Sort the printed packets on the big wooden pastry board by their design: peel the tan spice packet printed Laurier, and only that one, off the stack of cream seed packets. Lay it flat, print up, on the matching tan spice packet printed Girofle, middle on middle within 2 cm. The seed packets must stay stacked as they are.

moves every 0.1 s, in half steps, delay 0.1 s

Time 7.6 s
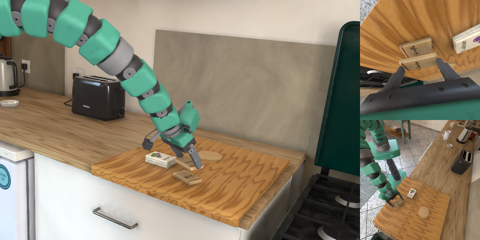C514 R517596509545582536439500579083e447504464

R496526500
R498526498
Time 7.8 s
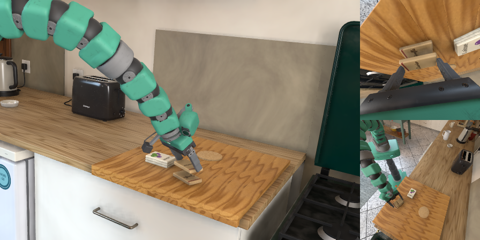C514 R517600509545582536438500579083e447507464

R498524498
R498518500
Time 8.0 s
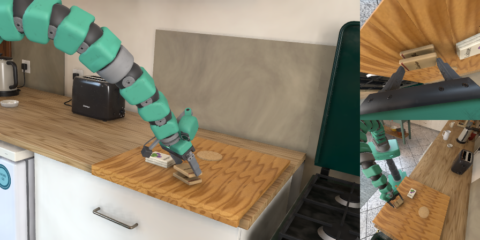C514 R517603509545582536438499579083e447508464

R498510498
R498504498500500500518
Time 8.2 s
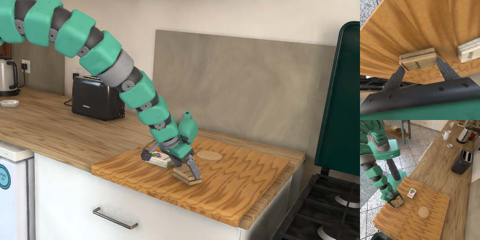C514 R517605509545582536438500579083e448510465

hold
R500500500
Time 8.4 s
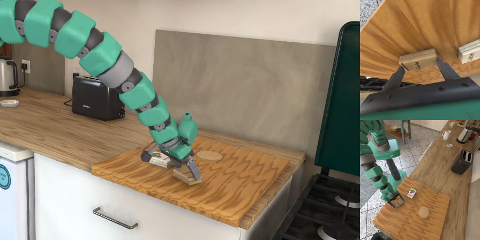C514 R517605509545582536438500579101e448511465

hold
hold
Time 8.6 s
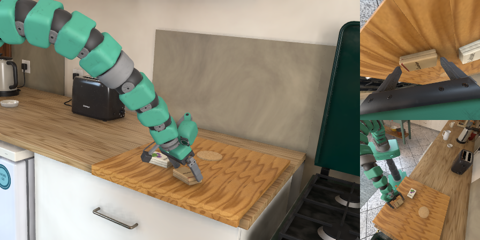C514 R517606509545582536438499579101e448511465

hold
R498484500
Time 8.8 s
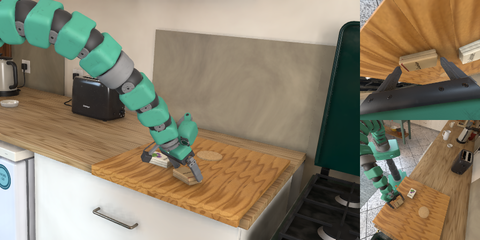C514 R517606509545582536438499579101e448511465

R498470500
R494448496
